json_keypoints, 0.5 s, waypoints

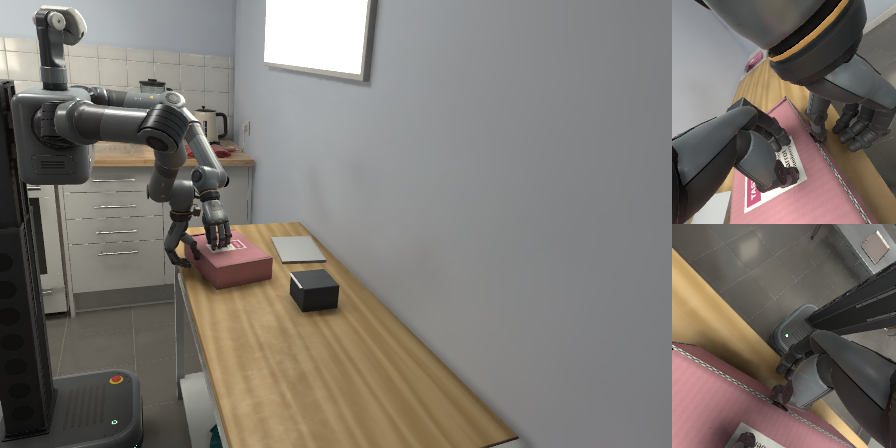R 400 -149 848, 55 9 -83, -81 -15 -56, 16, tips 17 31 123, 25 63 125, 6 63 124, -14 64 121. L 472 -121 891, 3 -3 -100, -23 97 -3, 34, tips 17 -21 124, 26 -72 125, 6 -72 124, -15 -72 121. Base. Camera 254 -1598 1478, 38 87 -32, 92 -37 9
{"right": {"points": [333.8, -160.4, 947.6, 415.0, -146.5, 858.5, 385.6, -151.9, 838.1], "thumb": [16.9, 30.6, 123.5], "index": [25.0, 63.4, 124.5], "middle": [5.6, 63.1, 124.5], "ring": [-14.1, 63.6, 120.7]}, "left": {"points": [468.5, -118.0, 1010.4, 465.8, -94.9, 889.6, 478.2, -147.6, 891.4], "thumb": [17.2, -21.4, 123.6], "index": [25.8, -72.0, 124.8], "middle": [5.6, -72.0, 124.4], "ring": [-14.8, -72.2, 121.1]}, "base": [0.0, 0.0, 0.000]}

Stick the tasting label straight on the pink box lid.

{"right": {"points": [334.1, -160.7, 947.5, 415.1, -146.8, 858.2, 386.0, -152.0, 838.1], "thumb": [16.9, 30.7, 123.4], "index": [24.9, 63.5, 124.5], "middle": [5.6, 63.6, 124.7], "ring": [-14.3, 63.6, 120.7]}, "left": {"points": [465.8, -116.9, 1015.4, 465.1, -104.1, 894.7, 473.2, -139.9, 896.5], "thumb": [17.3, -33.7, 121.6], "index": [25.6, -64.1, 123.8], "middle": [5.6, -67.8, 123.9], "ring": [-14.6, -64.7, 121.1]}, "base": [-0.2, 0.0, 0.000]}
